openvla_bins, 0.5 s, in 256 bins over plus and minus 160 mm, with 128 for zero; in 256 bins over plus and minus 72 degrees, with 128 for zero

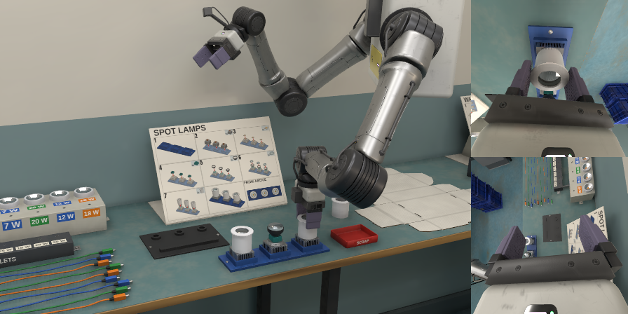R -79 -270 1630, -68 70 -23, -48 -18 86, 94. L 200 171 1593, -1 95 31, 27 31 -91, 58. Base. Camera 746, 1 -95 -31

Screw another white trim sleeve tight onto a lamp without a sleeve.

128 128 128 128 128 128 255 128 127 128 127 168 141 145 128 128 128
